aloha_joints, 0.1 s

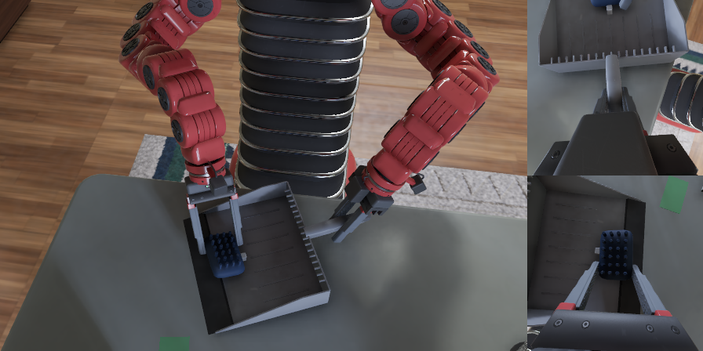R joints -10 2 28 32 -125 29 19, 549 -88 25, 44 19 -88, 41 -91 1, 59. L joints 5 3 29 30 84 -32 -36, 494 122 32, 18 -41 -90, -91 -41 0, 22. Torso joints 637. Camera 1020 64 850, -61 -9 -79, -15 99 0
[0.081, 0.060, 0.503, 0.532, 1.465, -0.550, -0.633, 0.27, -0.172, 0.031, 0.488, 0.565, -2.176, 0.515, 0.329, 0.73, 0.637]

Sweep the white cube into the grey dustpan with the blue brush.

[0.083, 0.060, 0.503, 0.532, 1.467, -0.550, -0.633, 0.01, -0.123, 0.046, 0.477, 0.582, -2.142, 0.541, 0.341, 0.61, 0.637]
